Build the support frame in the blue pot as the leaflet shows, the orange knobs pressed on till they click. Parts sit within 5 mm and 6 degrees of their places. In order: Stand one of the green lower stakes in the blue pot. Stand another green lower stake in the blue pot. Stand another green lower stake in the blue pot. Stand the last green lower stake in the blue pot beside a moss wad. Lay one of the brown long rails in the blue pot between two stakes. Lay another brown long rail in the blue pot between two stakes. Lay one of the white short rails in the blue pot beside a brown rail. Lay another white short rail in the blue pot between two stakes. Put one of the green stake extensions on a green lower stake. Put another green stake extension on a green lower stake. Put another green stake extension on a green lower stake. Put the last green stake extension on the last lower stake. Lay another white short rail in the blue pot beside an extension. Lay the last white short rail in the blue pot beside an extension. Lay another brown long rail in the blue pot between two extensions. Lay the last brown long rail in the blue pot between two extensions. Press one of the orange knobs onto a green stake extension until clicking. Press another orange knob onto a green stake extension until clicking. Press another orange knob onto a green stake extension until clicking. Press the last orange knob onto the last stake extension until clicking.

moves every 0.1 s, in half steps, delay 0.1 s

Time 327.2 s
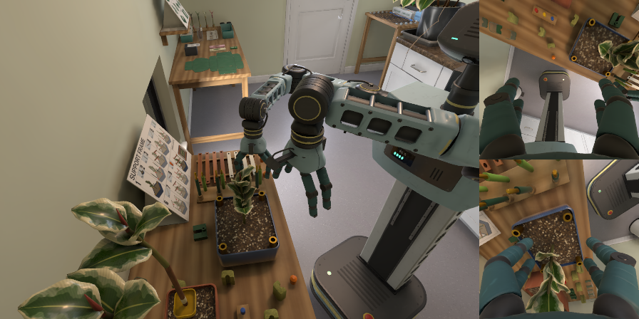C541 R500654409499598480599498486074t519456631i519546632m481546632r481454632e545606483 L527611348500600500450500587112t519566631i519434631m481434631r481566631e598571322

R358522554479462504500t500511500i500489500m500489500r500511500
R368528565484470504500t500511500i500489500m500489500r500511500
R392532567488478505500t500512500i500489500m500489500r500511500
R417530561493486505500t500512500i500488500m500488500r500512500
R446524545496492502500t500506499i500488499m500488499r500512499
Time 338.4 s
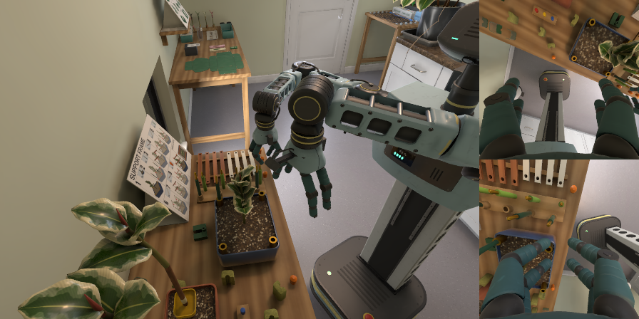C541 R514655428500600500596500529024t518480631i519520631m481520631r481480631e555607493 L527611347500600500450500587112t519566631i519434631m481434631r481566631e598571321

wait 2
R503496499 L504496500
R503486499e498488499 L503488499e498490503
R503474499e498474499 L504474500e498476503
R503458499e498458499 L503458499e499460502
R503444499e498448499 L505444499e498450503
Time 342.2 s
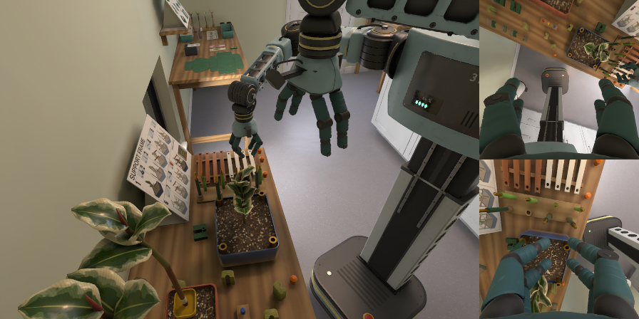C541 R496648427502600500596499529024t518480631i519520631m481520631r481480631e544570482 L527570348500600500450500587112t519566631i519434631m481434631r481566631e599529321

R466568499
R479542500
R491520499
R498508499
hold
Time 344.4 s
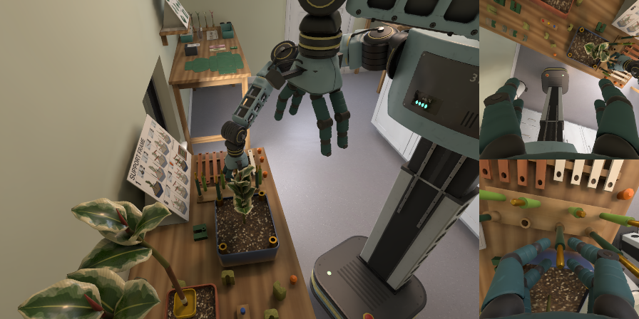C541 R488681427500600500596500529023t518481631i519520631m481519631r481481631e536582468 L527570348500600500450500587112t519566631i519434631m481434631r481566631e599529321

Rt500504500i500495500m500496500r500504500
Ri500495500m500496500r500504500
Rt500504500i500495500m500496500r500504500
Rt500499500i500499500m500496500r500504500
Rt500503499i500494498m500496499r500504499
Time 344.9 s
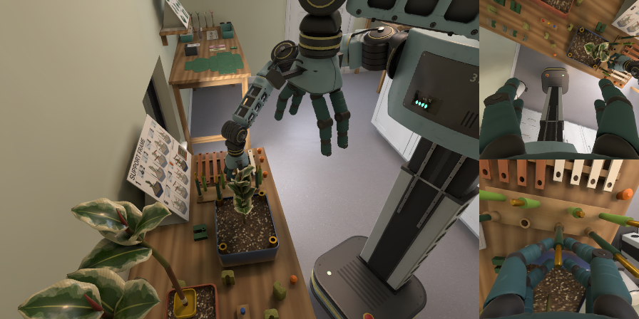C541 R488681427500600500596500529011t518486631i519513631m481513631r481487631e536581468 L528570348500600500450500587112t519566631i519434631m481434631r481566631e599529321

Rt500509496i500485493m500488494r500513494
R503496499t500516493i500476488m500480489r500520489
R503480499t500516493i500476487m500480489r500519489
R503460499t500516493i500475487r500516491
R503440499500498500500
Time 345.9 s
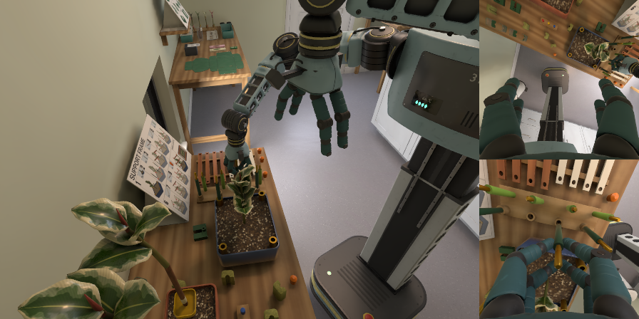C541 R490668426500600500594500535008t518487630i519511631m481505628r481495628e538576474 L528570348500600500450500587112t519566631i519434631m481434631r481566631e599529321

R606430452501430498500e516472528
R612440454501428498500
R602458459501434498500
R584472465501446498500
R559486474501462498500
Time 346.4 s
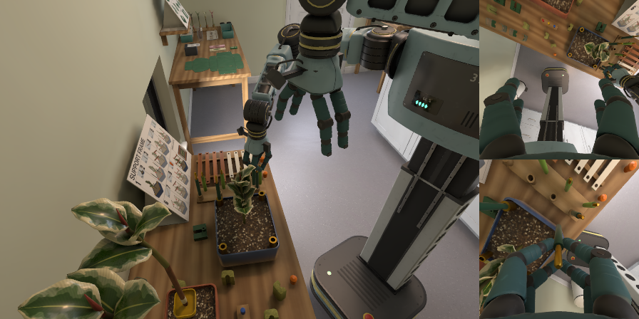C541 R509656417499600500569501573008t518487630i519511631m481505628r481495628e542571480 L528569347500600500450500587112t519566631i519434631m481434631r481566631e599529321

R538492482500476500500
R522496490
hold
hold
hold
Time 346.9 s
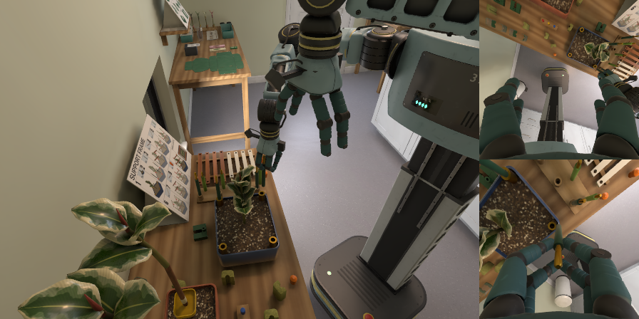C541 R516654414499600500555500584008t518487630i519511631m481505628r481495628e543571480 L527570348500600500450500587112t519566631i519434631m481434631r481566631e599529321

R503500499501500498500
hold
hold
hold
R496506484
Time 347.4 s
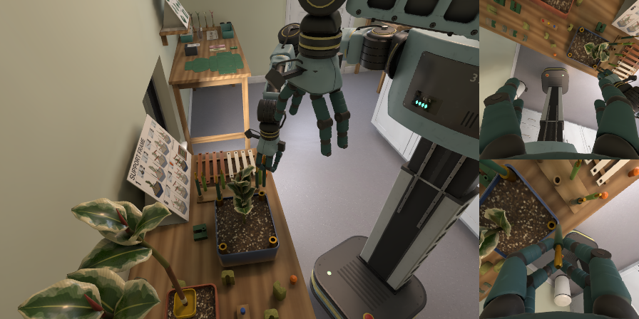C541 R517654414500600500555500584008t518487630i519511631m481505628r481495628e542571480 L527570348500600500450500587112t519566631i519434631m481434631r481566631e599529321

R489512471
R488518468
R492518477
hold
R502506497
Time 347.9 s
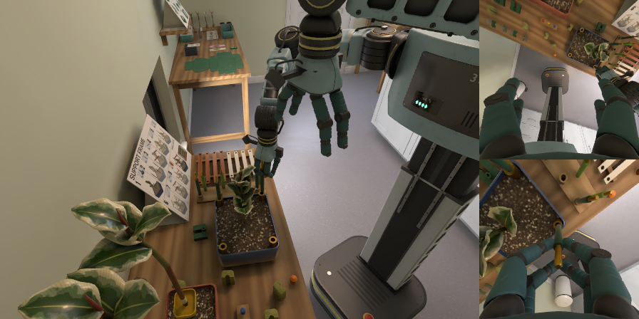C541 R514657409501600501555499584008t518487630i519511631m481505628r481495628e539572475 L527570347500600500450500587112t519566631i519434631m481434631r481566631e599529321

hold
L504498500
hold
R501498498
hold
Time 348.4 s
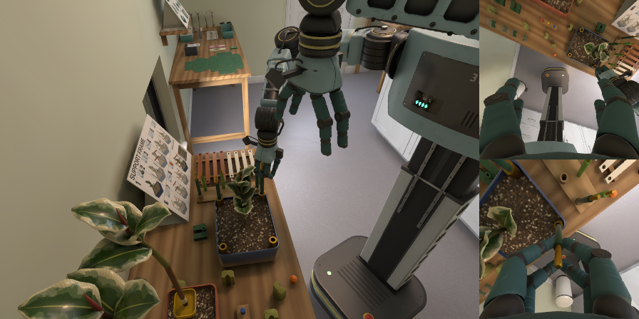C541 R515658409500600500555500584008t518487630i519511631m481505628r481495628e539573475 L527569348500600500450500587112t519566631i519434631m481434631r481566631e598529322

hold
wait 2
R503502499
R503504499
R503508499
R503510499
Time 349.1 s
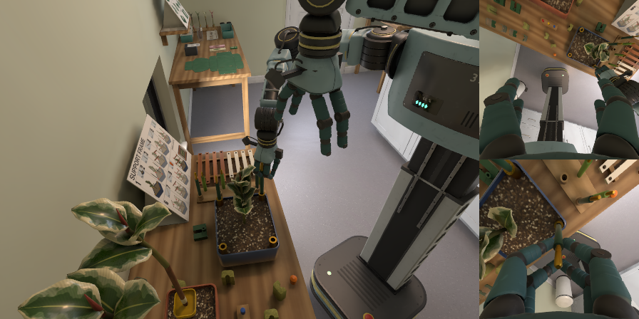C541 R514658409500600500555500584008t518487630i519511631m481505628r481495628e539573475 L527569348500600500450500587112t519566631i519434631m481434631r481566631e598529322

R503512499
R503512499
R503512499
R503512499
R503512499
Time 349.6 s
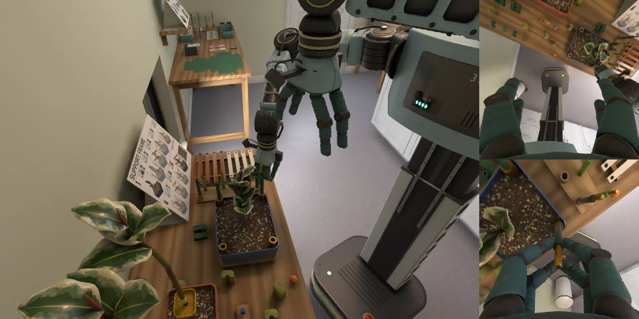C541 R514660409500600500555499584008t518487630i519511631m481505628r481495628e538573474 L527569348500600500450500587112t519566631i519434631m481434631r481566631e598529322

R503512499
R503512499
R503514499
R503514499
R503514499
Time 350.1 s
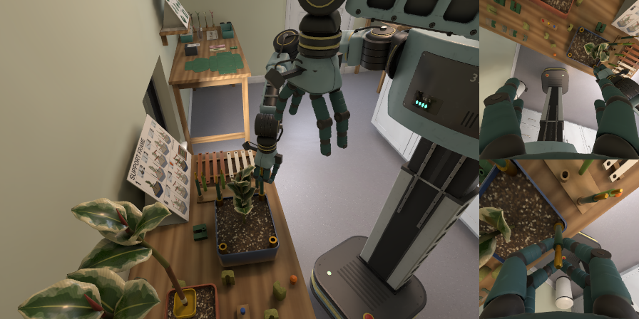C541 R514663409500600500555499584008t518487630i519511631m481505628r481495628e538574473 L527569348500600500450500587112t519566631i519434631m481434631r481566631e598529322

R503512499
R503512499
R503512499
R503512499
hold
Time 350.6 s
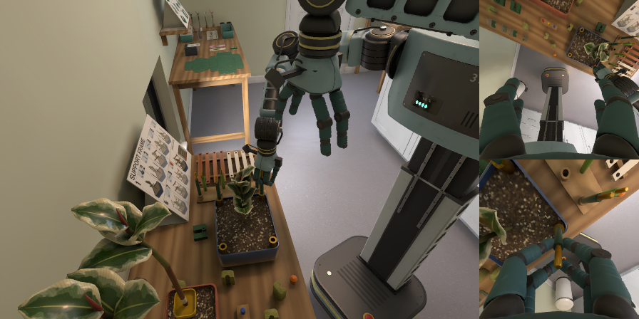C541 R514666409500600500555500584008t518487630i519511631m481505628r481495628e538576472 L527569348500600500450500587112t519566631i519434631m481434631r481566631e598529322

R503498499
hold
hold
hold
hold
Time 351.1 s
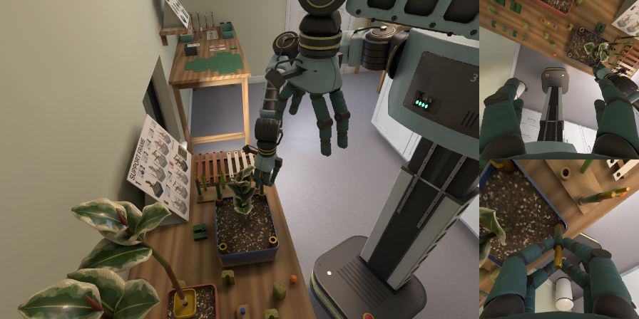C541 R514667409500600500555500584008t518487630i519511631m481505628r481495628e537576472 L527570348500600500450500587112t519566631i519434631m481434631r481566631e598529322

R504498500
Rt500512495i500480490m500487493r500513493
Rt500505499i500492497m500495498r500505498
Rt500499500i500501500m500501500r500499500
R503496499t500497500i500503500m500503500r500497500
Rt500495500i500505500m500505500r500495500
R503496499t500494500i500507499m500509501r500491501
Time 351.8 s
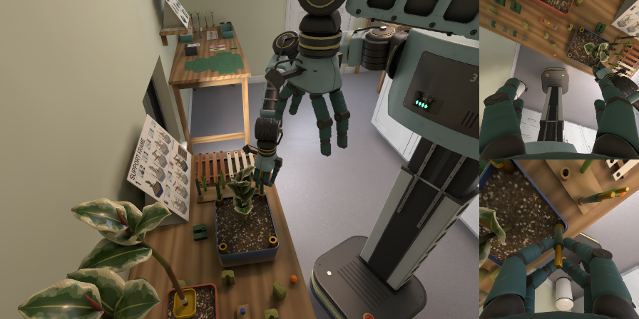C541 R514666409500600500555500584012t518485630i519513631m481507628r481493628e538576472 L527569348500600500450500587112t519566631i519434631m481434631r481566631e598529322

R503492499i500506500m500509502r500490502
R503476499t500498500m500508502r500492502
R504456500m500506502r500494502
R503432499
R502414501t500500501
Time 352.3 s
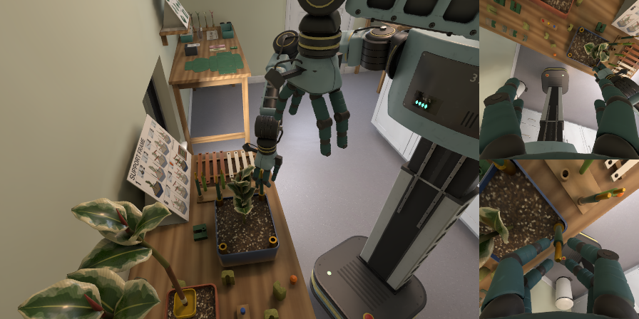C541 R514664409500600500555500584024t518480630i519520631m481517630r481482630e538575473 L527570348500600500450500587112t519566631i519434631m481434631r481566631e598529322

R501416510500502500500
R500428521500508500500
R494448543501516498500
R489462563501526498500
R484484576500532500500
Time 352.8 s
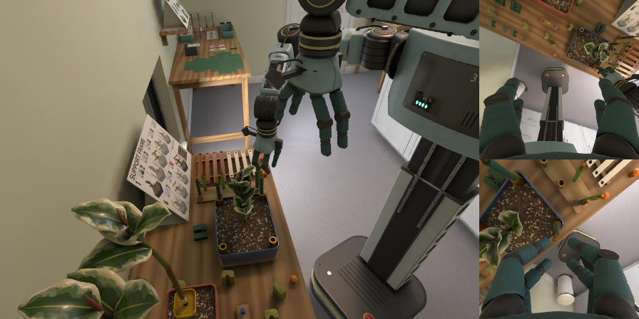C541 R514649412500600500557500582024t518480631i519520631m481519631r481481631e542571479 L527569348500600500450500587112t519566631i519434631m481434631r481566631e598529322

R484508576500536500500
R485540570500540500500
R485566558500546500500
R488578544500546500500
R490576529502544501500
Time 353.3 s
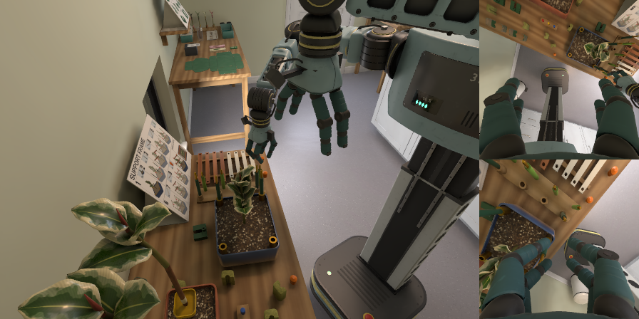C541 R510652426501600499576500565024t518480631i519520631m481519631r481481631e549571487 L528569348500600500450500587112t519566631i519434631m481434631r481566631e598529322

R495558516501532503500
R499538506501522503500m500501500
R502520501499512502500
hold
hold
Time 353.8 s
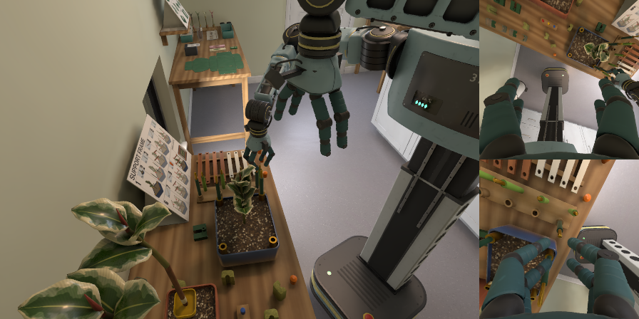C541 R509663430500600500589500547024t518480631i519520631m481520631r481481631e548573486 L527569348500600500450500587112t519566631i519434631m481434631r481566631e598529322

hold
hold
R502528501502500501500
R503556502
R504582500e472522465
R503586499e471522462
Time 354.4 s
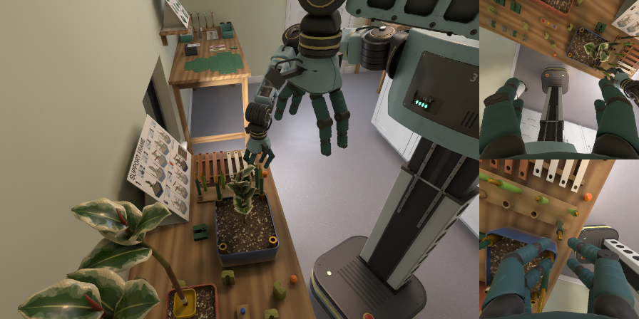C541 R509667430500600500589500545024t518480631i519520631m481520631r481481631e547574485 L527569348500600500450500587112t519566631i519434631m481434631r481566631e598529322

R503570499
R503548499
R503524499
R504510500500502500500
hold
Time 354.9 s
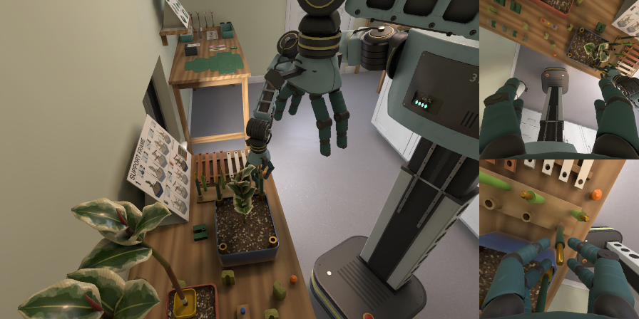C541 R508680430500600500589500545024t518480631i519520631m481520631r481481631e543577479 L527570348500600500450500587112t519566631i519434631m481434631r481566631e598529322

hold
hold
R501498498t500506500i500495500m500496500r500504500 L513492473t500494500i500506500m500506500r500494500
L526484446t500488500i500512500m500512500r500488500
R501498498t500506499m500496500r500504500 L547474414t500488500i500512500m500512500r500488500
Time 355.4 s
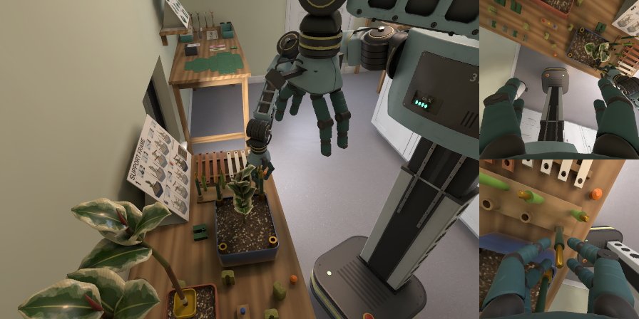C541 R509681430500600500589500545020t518482631i519518631m481519631r481482631e543577479 L528569346500600500450500587110t519563631i519437631m481437631r481564631e599529321

Rt500506499i500495500m500496500r500504500 L561468399t500489500i500511500m500511500r500489500
Rt500505500i500495500m500496500r500504500 L562466404t500489500i500511500m500511500r500489500
Rt500501500i500498500m500496500r500504500 L556470423t500489500i500511500m500511500r500489500
Rt500499500i500500499m500496500r500504500 L541478449t500489500i500511500m500511500r500489500
Rt500504499i500493498m500496499r500504499 L526484471t500489500i500511500m500511500r500489500
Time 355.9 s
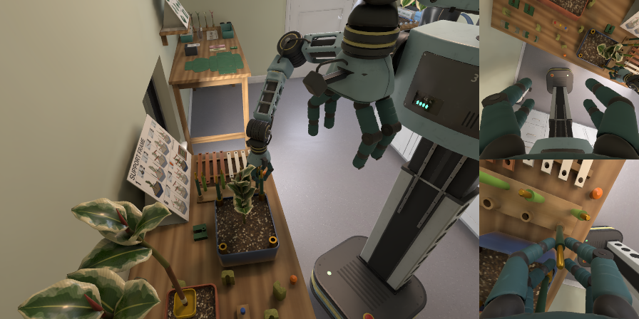C541 R509681430500600500589500545012t518487632i519515632m481513631r481488631e542578479 L538563329500600500450499587075t519545631i519454631m481454631r481546631e609524306

Rt500511495i500484493m500488494r500513494 L515492486t500489500i500511500m500511500r500489500
R502496501t500517492i500475488m500480489r500520489 Lt500489500i500511500m500511500r500489500
R503476499t500518491i500474486m500480488r500520488 Lt500488500i500512500m500512500r500488500
R504454498m500483491r500516491 Lt500493500i500512500m500512500r500488500
R506428497500506500500 L504498498t500494500i500505500m500505500r500495500
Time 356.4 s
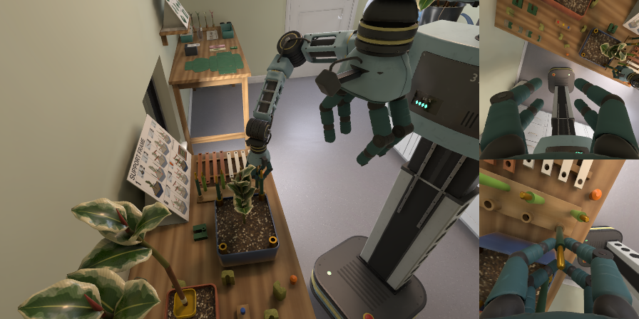C541 R508679430500600500589500545008t518489630i519513631m481506628r481495628e543577479 L540562326500600500450500587043t519528631i519469632m481469632r481531632e612524303

R513412498500518500500i500474487 Lt500496500i500506500m500506500r500494500
R532398488500538500500 Lt500495499i500505499m500505499r500495499
R554390474500558500500 Lt500491497i500514496m500514496r500486496
R575390453500572500500 Lt500500499i500502500m500502500r500498500
R586394434500576500500 Lt500502500
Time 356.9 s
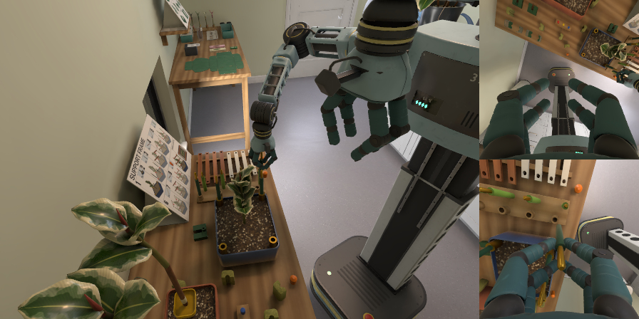C541 R513661428500600500597501525008t518489630i519513631m481506628r481495628e548572486 L540562326500600500450500587022t519519630i519481630m481481630r481519630e611524303

R586410415501574498500
R574428399501570498500 Lt500502501
R554450381501564498500e431494423
R535468363498562499500e419500396 L503500499i500499500m500499500r500501500
R514488351498558499500e416506373
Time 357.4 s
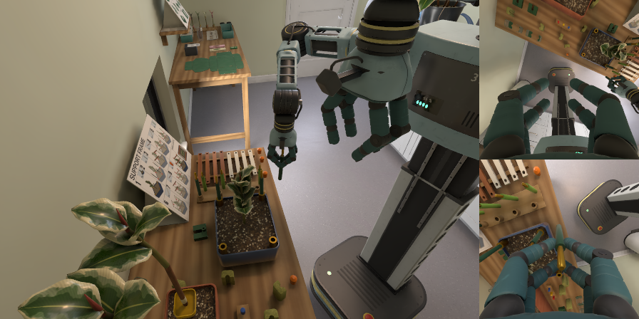C541 R527646409500600501597501476008t518489630i519513631m481506628r481495628e545571483 L540562326500600500450500587029t519523631i519478631m481478631r481522631e611524303

R498502347498556499500e424512359
R484516343498550499500
R474524344498546499500
R466530347497540501500
R462534354497534501500
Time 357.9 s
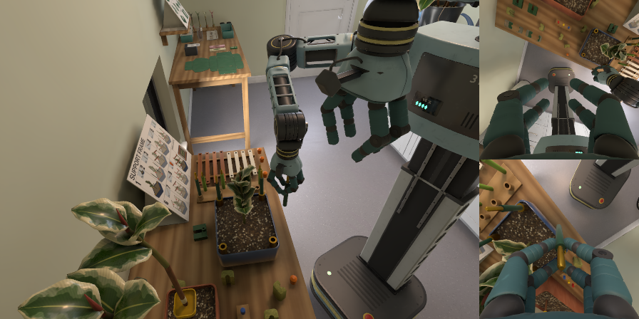C541 R525647379501600501582500443008t518489630i519513631m481506628r481495628e530573456 L540562326500600500450500587030t519523631i519477631m481477631r481523631e611524303

R463534372499524502500
R467528398499516502500
R476520429
R485514454496504502500
R492508477
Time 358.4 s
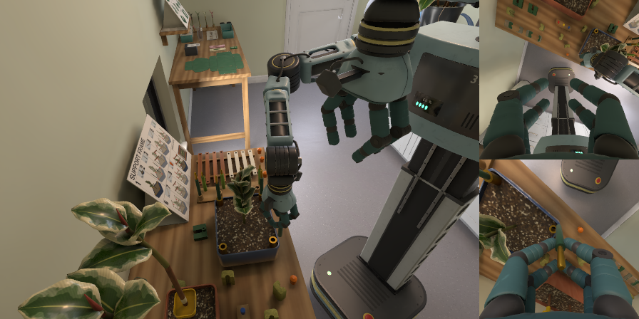C541 R518653357501600501573500432008t518489630i519513631m481506628r481495628e528578430 L540562325500600500450500587030t519523631i519477631m481477631r481523631e611524303

hold
R499500497499500502500
hold
hold
hold
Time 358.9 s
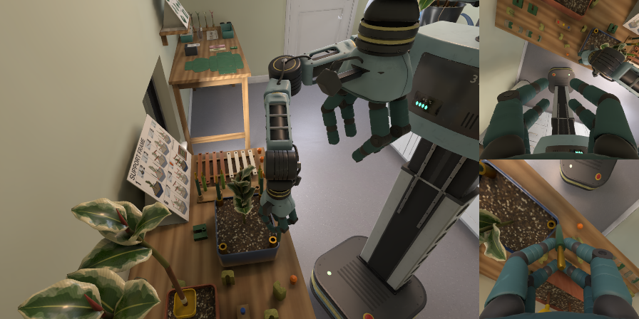C541 R517654355500600500573500432008t518489630i519513631m481506628r481495628e529579428 L540562326500600500450500587030t519523631i519477631m481477631r481523631e611524303

hold
hold
L506498501e501494503
hold
L506498501
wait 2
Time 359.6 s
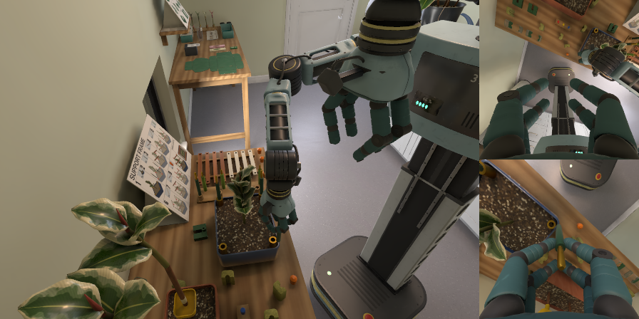C541 R517654355500600500573500432008t518489630i519513631m481506628r481495628e529579427 L540562326500600500450500587030t519523631i519477631m481477631r481523631e612523303

hold
R488504516497500498500
R477510528495500497500
R475516532
R482518524497500498500
hold
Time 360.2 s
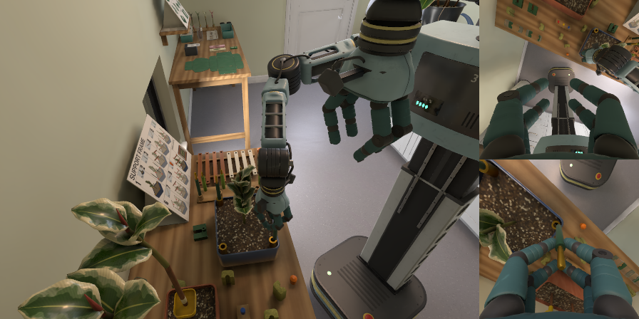C541 R514656358501600498573498432008t518489630i519513631m481506628r481495628e529579431 L540562326500600500450500587030t519523631i519477631m481477631r481523631e612523303

R499508506
R502502501
hold
hold
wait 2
R503502499
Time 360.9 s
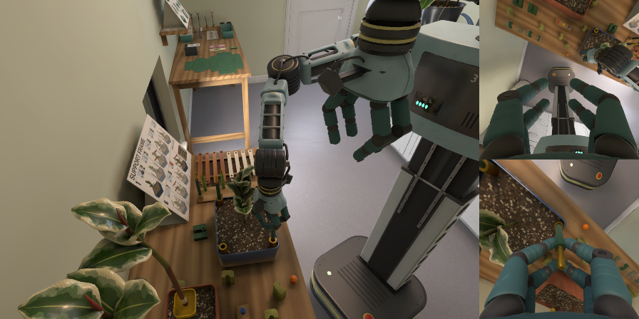C541 R513657359502600498573497432008t518489630i519513631m481506628r481495628e529580432 L540562326500600500450500587030t519523631i519477631m481477631r481523631e612523303

R503506499t500516493i500474486m500484491
R503510499
R502510501
R502512501
R503512502
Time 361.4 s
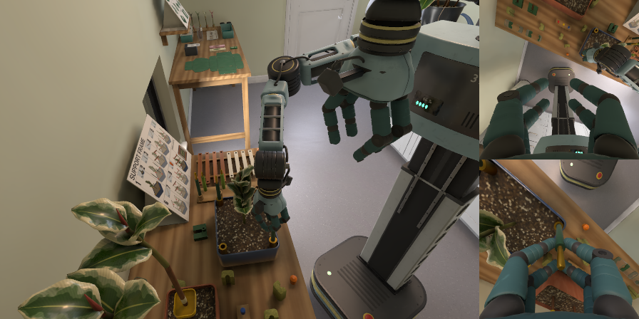C541 R513659359502600498573497432008t518489630i519513631m481506628r481495628e529581432 L540562326500600500450500587030t519523631i519477631m481477631r481523631e612523303

R503514502
R503514502
R502514501
R502512501
R503512499
